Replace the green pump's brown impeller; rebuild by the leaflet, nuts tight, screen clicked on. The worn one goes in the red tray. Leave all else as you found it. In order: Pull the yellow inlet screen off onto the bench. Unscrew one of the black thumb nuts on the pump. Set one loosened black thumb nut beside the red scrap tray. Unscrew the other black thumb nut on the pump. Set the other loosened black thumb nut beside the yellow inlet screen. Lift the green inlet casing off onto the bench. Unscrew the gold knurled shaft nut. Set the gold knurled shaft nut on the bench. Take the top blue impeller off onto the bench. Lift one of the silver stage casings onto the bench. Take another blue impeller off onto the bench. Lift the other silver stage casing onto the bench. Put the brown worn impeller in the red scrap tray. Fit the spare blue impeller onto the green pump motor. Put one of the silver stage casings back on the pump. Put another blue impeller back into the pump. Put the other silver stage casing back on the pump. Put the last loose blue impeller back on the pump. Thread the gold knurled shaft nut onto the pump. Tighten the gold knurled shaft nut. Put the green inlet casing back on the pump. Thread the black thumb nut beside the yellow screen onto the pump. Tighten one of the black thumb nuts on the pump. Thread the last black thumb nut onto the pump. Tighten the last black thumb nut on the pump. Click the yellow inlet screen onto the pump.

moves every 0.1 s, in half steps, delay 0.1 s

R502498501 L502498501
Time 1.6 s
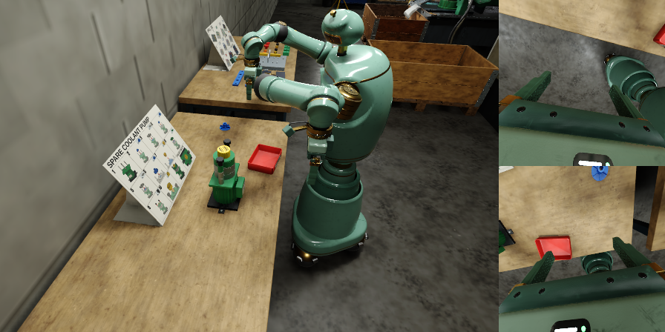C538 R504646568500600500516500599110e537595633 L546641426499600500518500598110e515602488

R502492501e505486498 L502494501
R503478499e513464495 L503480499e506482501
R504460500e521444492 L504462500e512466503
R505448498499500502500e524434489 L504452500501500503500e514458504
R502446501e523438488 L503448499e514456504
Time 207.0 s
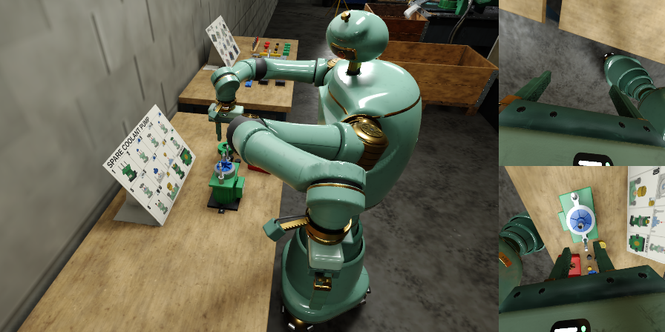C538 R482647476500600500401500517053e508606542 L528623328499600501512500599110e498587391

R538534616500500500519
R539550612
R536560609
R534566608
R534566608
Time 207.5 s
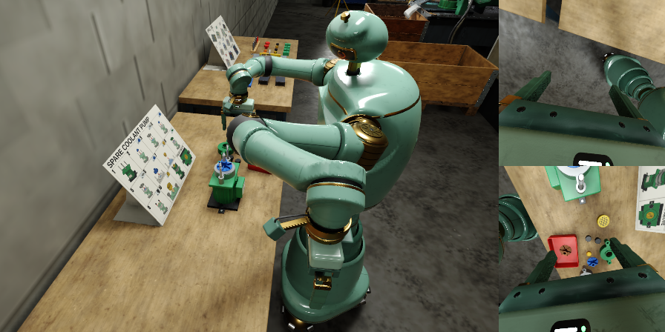C538 R491657506499600499401499517100e520614572 L528623328499600501512499599110e498587391

R535566606
R535564606
R535564606
R533564606
R534564604
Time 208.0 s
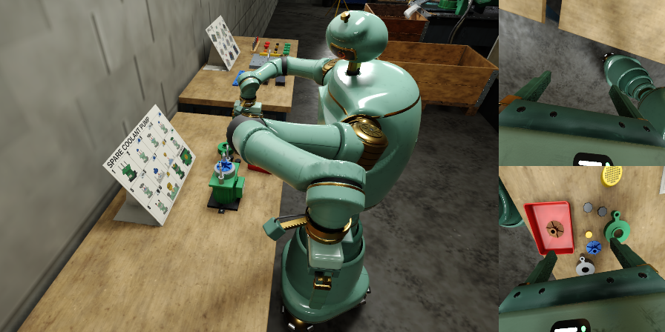C538 R501675535500600499401500517100e544621594 L528623329499600501512500599110e498587391

R535564606
R534562604
R532556594
R526548581502498501500
R518534555
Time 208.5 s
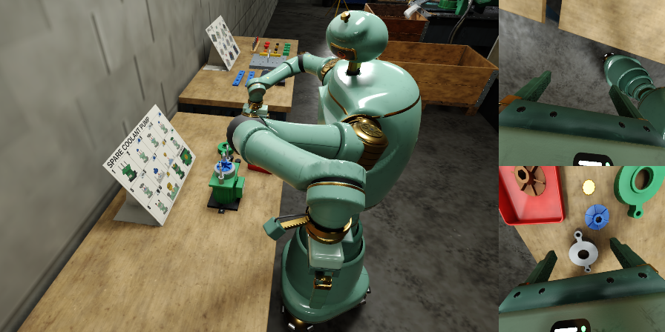C538 R510692563500600499401500517100e568620603 L528623329499600500512500599110e498587391

R510520533
R505510513
hold
hold
hold
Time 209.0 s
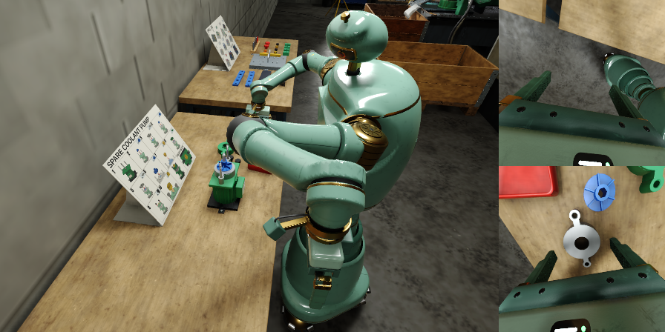C538 R512698571500600500401500516100e573619605 L528623329499600500512500599110e498587391

hold
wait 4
R500510500
R500522500
R502534501
R502540501
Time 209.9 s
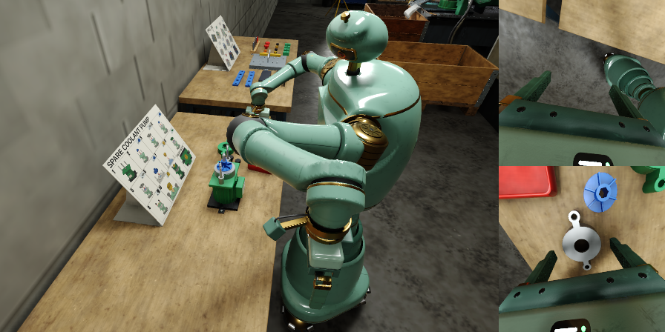C538 R512701571500600500401500516100e572620604 L528623329499600500512500599110e498587391

R500534500
R500524500
R500512500
hold
hold
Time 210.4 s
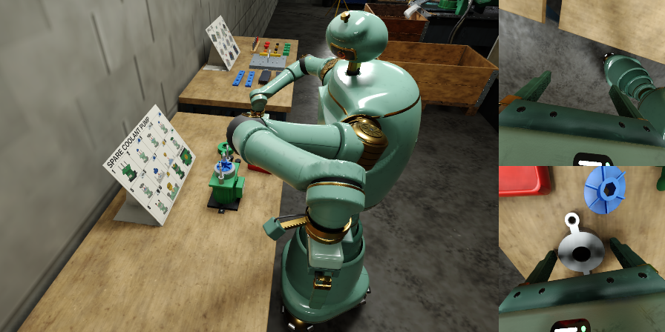C538 R512708571500600500401500516100e571624603 L528623329499600500512500599110e498587391

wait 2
R502500501501500498460
R502500501501500498460
R500498500500500500460
hold
R500500500500500500460
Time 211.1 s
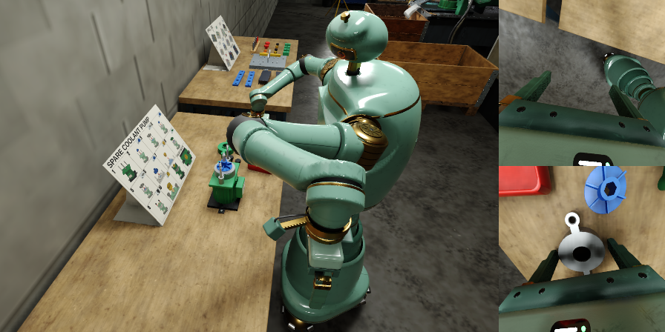C538 R512708571500600500401500516078e570624603 L528623329499600500512500599110e498587391

R501500498500500500490
R501500498500500500490
R502500501500500500490
R502492501
R500480500
R498460499
R499440497
